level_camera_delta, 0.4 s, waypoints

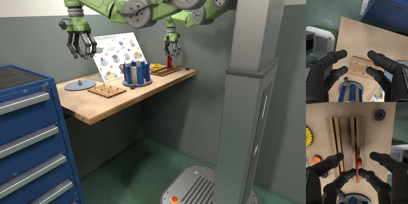R 117 260 1403, 0 100 0, 74 0 -67, 49, tips 18 -32 147, 18 32 147, -18 8 146, -18 -8 146. L -301 143 860, 1 100 0, -91 1 42, 38, tips 18 27 146, 18 -27 146, -18 -26 146, -18 27 147. Base. Camera 1179, -2 40 92, 100 4 0

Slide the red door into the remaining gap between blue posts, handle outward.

R486430480500500500499t500500500i500500500m500489495r500511494 L500500500500500500501t500500500i500500500m500500500r500500500 B500500500
